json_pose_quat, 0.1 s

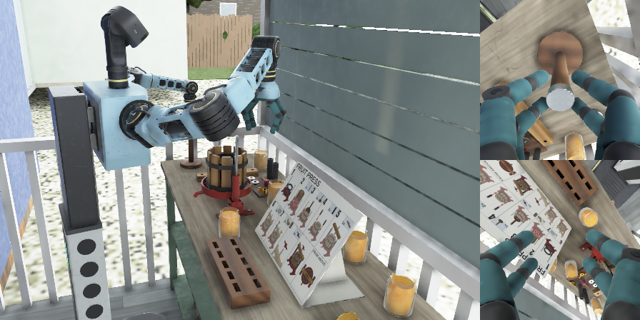R 388 -332 435, 0 0 -100, -62 79 0, 57, tips 19 -37 131, 19 37 132, -19 36 131, -19 -36 131. L 500 529 185, 0 0 -100, 65 76 0, 24, tips 19 20 131, 19 -20 131, -19 -20 131, -19 20 131. Base. Camera -222 -1306 742, 45 82 -34, 88 -48 2
{"right": {"position": [0.388, -0.332, 0.435], "rotation": [0.000, -0.327, 0.945, -0.001], "gripper": 0.057, "thumb": [0.019, -0.037, 0.131], "index": [0.019, 0.037, 0.132], "middle": [-0.019, 0.036, 0.131], "ring": [-0.019, -0.036, 0.131]}, "left": {"position": [0.500, 0.529, 0.185], "rotation": [0.002, 0.346, 0.938, -0.001], "gripper": 0.024, "thumb": [0.019, 0.020, 0.131], "index": [0.019, -0.020, 0.131], "middle": [-0.019, -0.020, 0.131], "ring": [-0.019, 0.020, 0.131]}, "base": [0.000, 0.000, 0.000]}

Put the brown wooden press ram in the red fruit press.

{"right": {"position": [0.388, -0.331, 0.435], "thumb": [0.019, -0.036, 0.131], "index": [0.019, 0.037, 0.131], "ring": [-0.019, -0.037, 0.131]}, "left": {"gripper": 0.015, "thumb": [0.019, 0.015, 0.131], "index": [0.019, -0.015, 0.131], "middle": [-0.019, -0.015, 0.131], "ring": [-0.019, 0.016, 0.131]}}
